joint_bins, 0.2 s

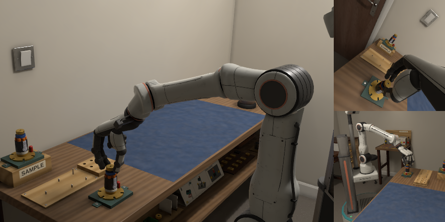R joints 46 -7 117 -4 37 -19, 449 -361 119, 1 -2 -100, 76 -65 2, 29, tips 22 41 177, 34 91 178, 9 91 178, -14 57 93, -30 55 84. Torso joints 337. Base. Camera 380 789 703, -9 -94 -33, -100 8 3

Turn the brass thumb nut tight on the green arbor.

138 132 124 168 138 59 54 128 128 128 128 128 128 128 128 128 128 128 128 128 128 128 128 128 128 128
